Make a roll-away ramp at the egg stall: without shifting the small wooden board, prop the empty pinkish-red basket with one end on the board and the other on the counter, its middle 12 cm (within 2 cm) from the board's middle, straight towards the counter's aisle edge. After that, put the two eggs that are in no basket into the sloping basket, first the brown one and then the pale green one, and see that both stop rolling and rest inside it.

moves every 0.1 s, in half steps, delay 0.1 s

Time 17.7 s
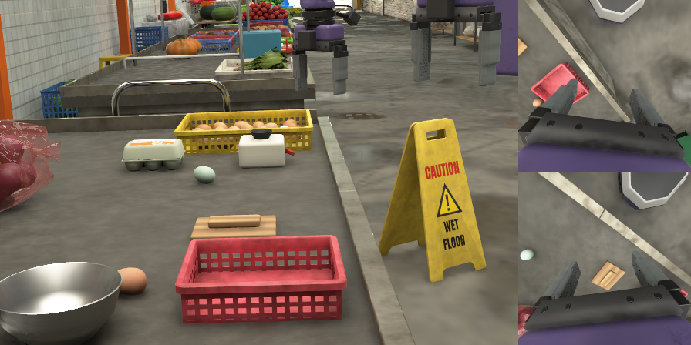C514 R530550622500600500569500428094e586444585 L569533509500600500569500428094e647447514

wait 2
R494504496500494502500
R485512489498484504500
R473522480498474506500e479492521
R460532470495462510500e470490532
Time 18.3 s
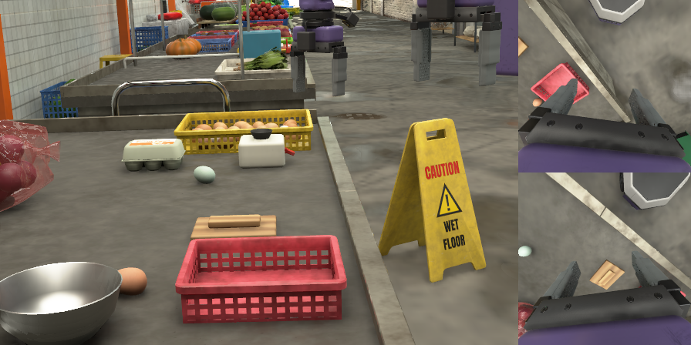C514 R529551621499600500573501431094e585444585 L569532509500600500569500428094e647447514

R447538455493452516500e463488542
R436542436493442522500e457488552
R425542417490434529500e450488561
R416536395490428535500e444490573
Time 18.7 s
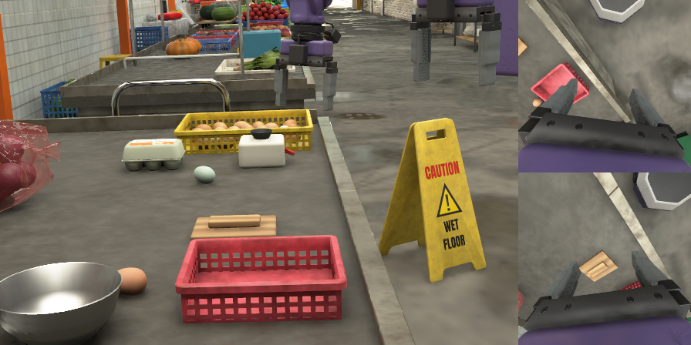C514 R520558613491599495589506454094e579443592 L568533509500600500569500428094e647447514

R405526374487428543500
R395510351487440551500
R384496333485470553500
R381482319481506551500
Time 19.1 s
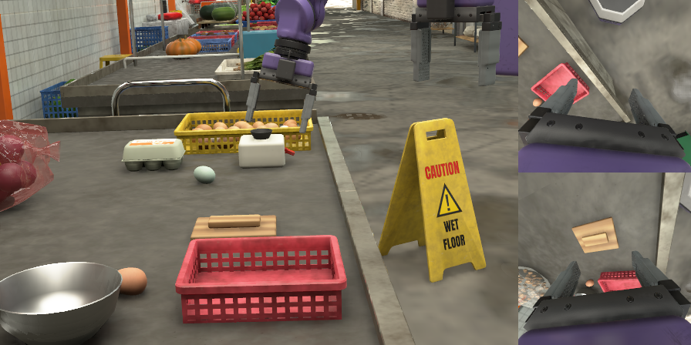C514 R504562592472594481596527489094e569442603 L568533509500600500569500428094e647447514

R389474311473536544500
R407466314468556534500e439546510
R430458332463570524500e439550510
R453452353461578512500e446552505
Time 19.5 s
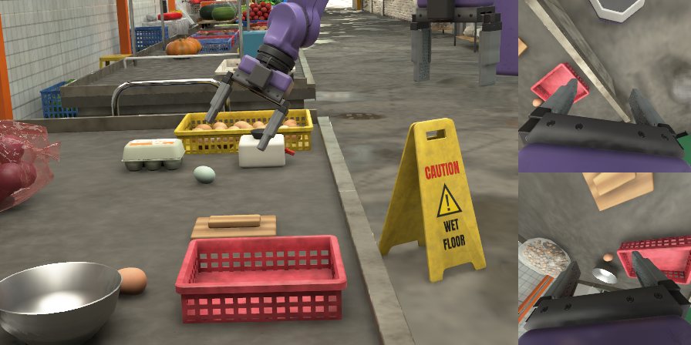C514 R486559561446581477583545467094e560448605 L568533509500600500569500428094e647447514

R475452376460584500500e448556505
R496454400463586486500e454556499
R515460423467584474500e458554500
R529464444474580464500e462552502
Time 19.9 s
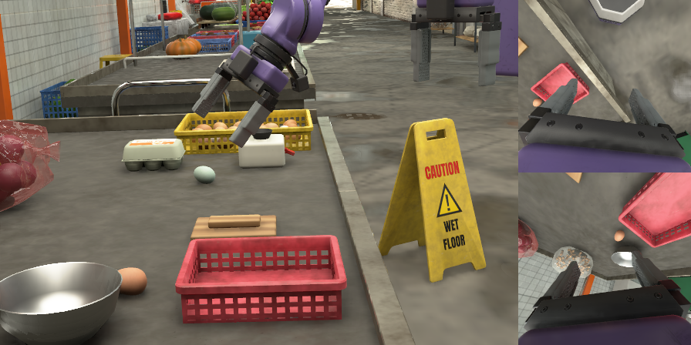C514 R482551541439578488556533424094e551457605 L568533509500600500569500428094e647447515

R540466462478572459500e464550504
R548466475483564453500e470546506
R549464485485556451500e471544508
R549464491487548449500e475540509
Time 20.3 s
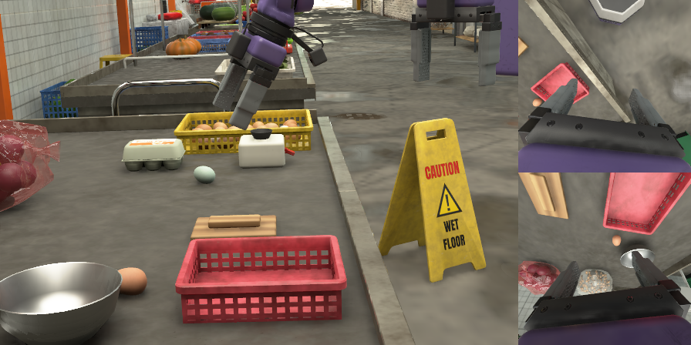C514 R489545534457590500525512404094e545465606 L568533509500600500569500428094e647447514

R544464497491538451500e479536509
R538464502493530455500e483530509
R532468504494522462500e486526507
R524472505494516470500e487522509
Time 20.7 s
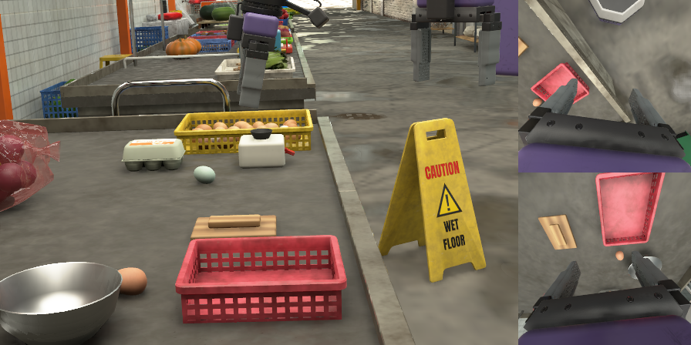C514 R496539534483598502504502400094e542471607 L568533509500600500569500428094e647447514

R518480505495512478500e490516503
R510486505497508484500
hold
hold
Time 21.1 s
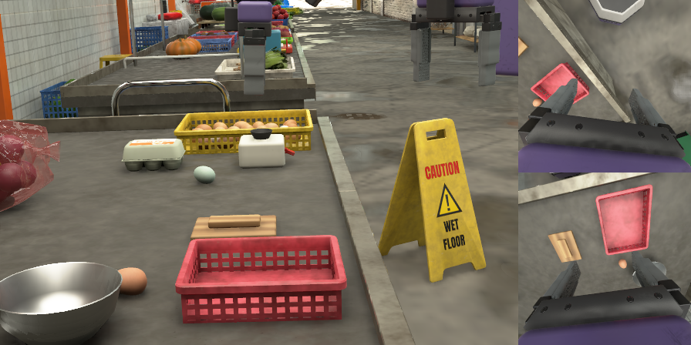C514 R498536534496600500498500400094e540474609 L568533509500600500569500428094e647447514

R502500500
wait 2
R500502500 L500502500
R500508500e500510498 L500508500e500508500
R500520500e500522498 L500520500e500520500
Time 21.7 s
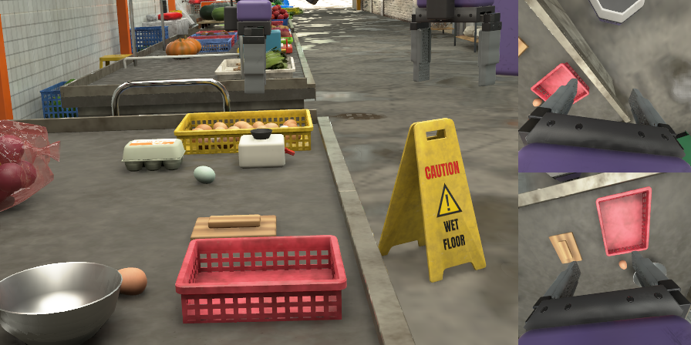C514 R499536535497600500497500400094e540474608 L568533509500600500569500428094e647447514

R500534500e500536500 L502534500e502534500
R500546500e500546500 L500546500e500546500
R500558500e500554500 L500556500e500552500
R500564500e498558500 L500564500e496556500
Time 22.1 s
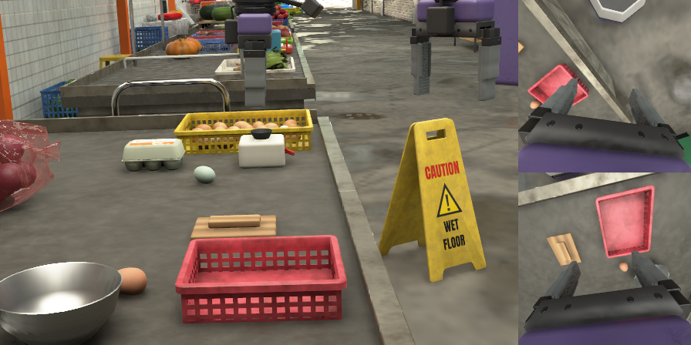C514 R499541534497600500497500400094e540479608 L568539509500600500569500428094e647452514

R500562500e498556500 L500562500e498556500
R500558500e500554500 L500558500e498554500
R500554500e500552500 L500554500e500554500
R502554500e500554500 L502554500e500554500
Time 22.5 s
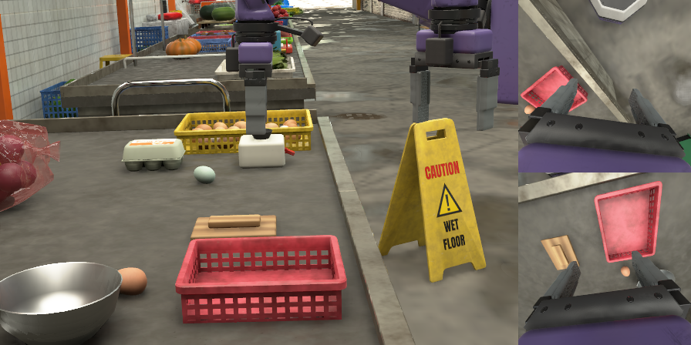C514 R498552535497600500497500400094e540488608 L568549509500600500569500428094e646461514

R502554500e500554500 L502554500e500554500
R500552500e500554500 L500552500e502554500
R500552500e500554500 L500554500e500554500
R500550500e500554498 L500552500e500554500
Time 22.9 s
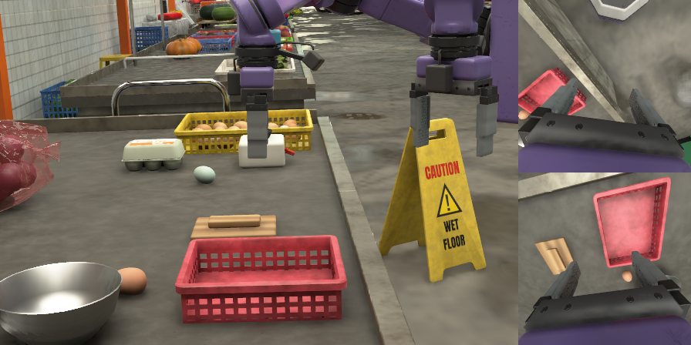C514 R499561535497600500497500400094e540497608 L568558509500600500569500428094e646470514

R500552500e500554498 L500552500e500554500
R500554500e500554498 L500552500e500554500
R500554500e500554500 L500552500e500554500
R500556500e500554500 L502556500e500554500
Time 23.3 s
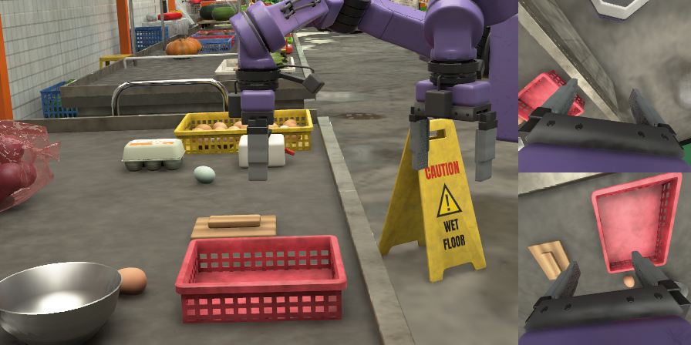C514 R499570534497600500497500400094e540506608 L568567509500600500569500428094e646479514

R502552500e500554500 L502554500e500554500
R502554500e500554500 L500554500e500554500
R502552500e500554500 L500552500e500554500
R500554500e500554500 L500552500e500554500
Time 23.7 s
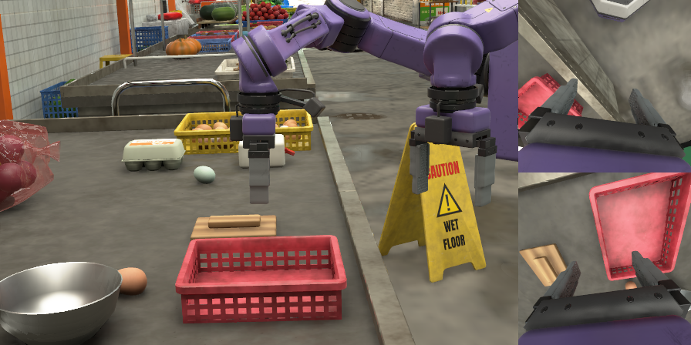C514 R499579534497600500497500400094e540515608 L568576509500600500569500428094e646488514

R500548500e500554500 L500550500e502552500
R500540500e502550498 L500540500e504550500
R500528500e502536498 L500528500e504536500
Re502518498
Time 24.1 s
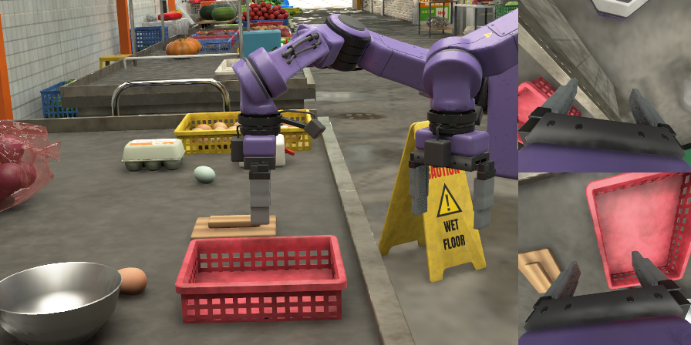C514 R499587534497600500497500400094e540524608 L568584509500600500569500428094e646497514

hold
hold
R500504500500500500483
R500520500
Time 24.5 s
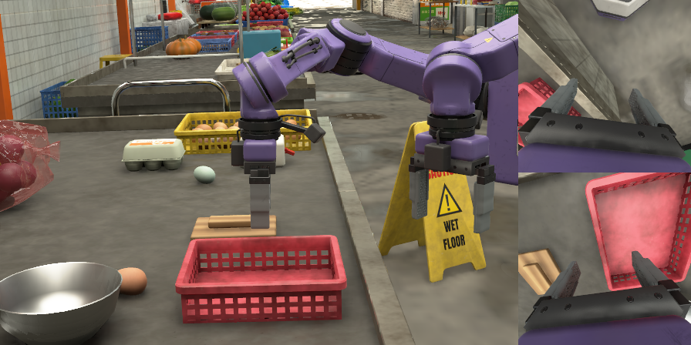C514 R499588534497600500497500400094e540527608 L568585509500600500569500428094e647500514

R500542500500500500462
R500564500
R500576500500500500484e488532499
R498574502e488534499
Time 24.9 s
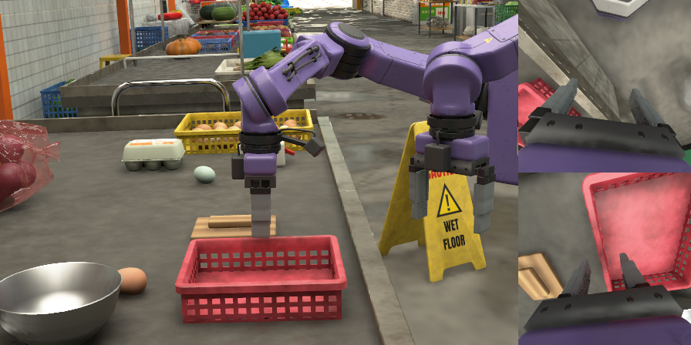C514 R499595534497600500497500400040e540528608 L568585509500600500569500428094e647500514

R500566502
R500542502
R500522500
R500506500
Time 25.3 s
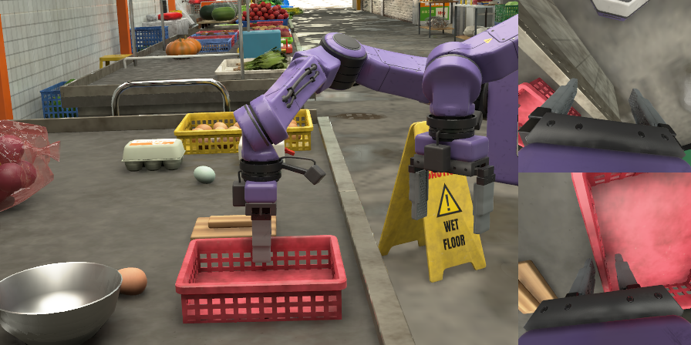C514 R498605535497600500497500400038e538533608 L568585509500600500569500428094e647500514

R500502500500500500462
hold
hold
hold
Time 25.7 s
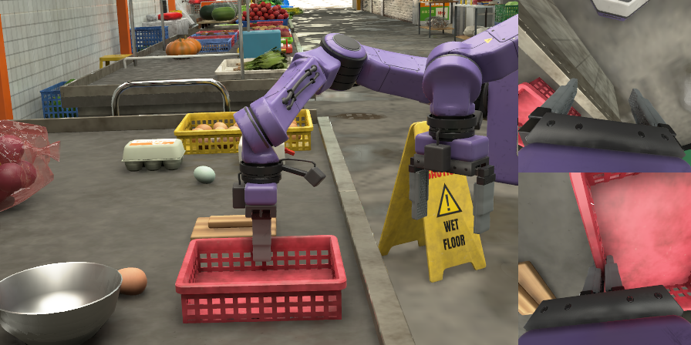C514 R498605535497600500497500400010e538533608 L568585509500600500569500428094e647500514

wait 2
R500476504500500502500
R501452510
R504436532500500504500
R511438559500500506500e498464572
